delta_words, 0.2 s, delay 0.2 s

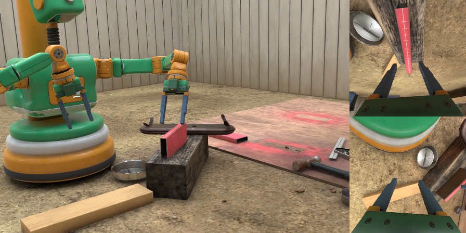R -320 287 1305, 20 97 14, 90 -24 36, 60. L -23 311 1362, -15 87 -46, 95 0 -31, 60. Camera 537, -1 21 98, 100 5 0

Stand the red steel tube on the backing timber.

R right 0 tipaway 0 L right 2 down 27 away 2 tipaway 0 close 20
